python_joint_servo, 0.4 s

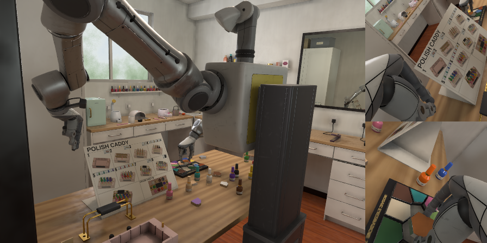R joints 59 62 -103 80 -26 30 81, 578 -272 60, -1 3 -100, 24 97 2, 23, tips 14 23 134, 16 75 135, 7 48 68, -11 47 60. L joints 32 125 -53 134 133 -22 -40, 406 452 330, 2 -2 -100, -75 66 -3, 0, tips 17 -41 133, 20 -54 135, 7 -47 74, -11 -44 65. Torso joints 843. Base. Camera -407 760 579, 69 -70 -19, -71 -71 3
right.servo_j([1.031, 1.090, -1.792, 1.394, -0.452, 0.516, 1.413])
right.gripper.move(0.023)
right.move_thumb(0.014, 0.023, 0.134)
right.move_index(0.016, 0.075, 0.135)
right.move_middle(0.007, 0.048, 0.068)
right.move_ring(-0.011, 0.047, 0.060)
left.servo_j([0.565, 2.183, -0.927, 2.344, 2.325, -0.392, -0.704])
left.gripper.move(0.000)
left.move_thumb(0.017, -0.041, 0.133)
left.move_index(0.020, -0.054, 0.135)
left.move_middle(0.007, -0.047, 0.074)
left.move_ring(-0.011, -0.044, 0.065)
torso.move(0.843)
base.move(0.000, 0.000, 0.000)

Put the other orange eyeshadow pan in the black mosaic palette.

right.servo_j([1.001, 1.078, -1.782, 1.389, -0.444, 0.464, 1.417])
right.gripper.move(0.007)
right.move_thumb(0.015, 0.037, 0.131)
right.move_index(0.019, 0.060, 0.131)
right.move_ring(-0.011, 0.046, 0.060)
left.servo_j([0.564, 2.183, -0.926, 2.343, 2.324, -0.393, -0.703])
left.move_thumb(0.018, -0.045, 0.133)
left.move_index(0.019, -0.056, 0.135)
